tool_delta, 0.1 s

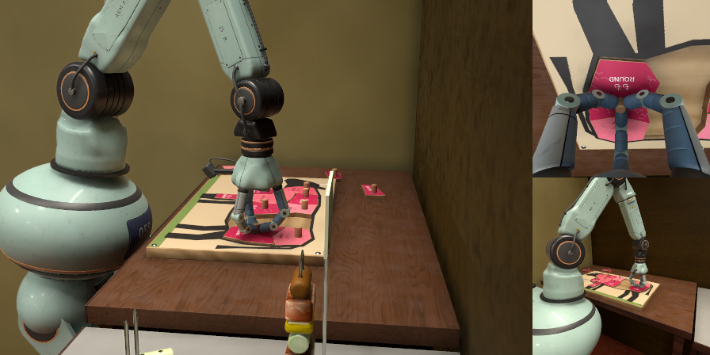R -18 396 1177, -1 100 1, 62 0 78, 8, tips 0 -13 132, 10 6 132, -10 6 132. Base. Camera 424, 0 24 97, 100 0 0

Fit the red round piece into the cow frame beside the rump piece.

R501499502500499500492t500514490i482488483m518490484
